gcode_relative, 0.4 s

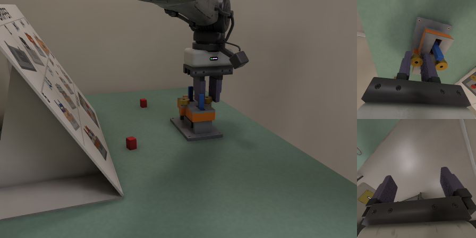R 446 68 321, -4 14 -99, 88 -46 -10, 94. L 506 369 76, 0 0 -100, -1 100 0, 24. Base. Camera -124 658 264, 89 -31 -33, -33 -94 1

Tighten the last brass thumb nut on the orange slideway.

T2 G91 G1 X0.0 Y0.0 Z0.0 A0.0 B0.0 C-16.3 S0.0
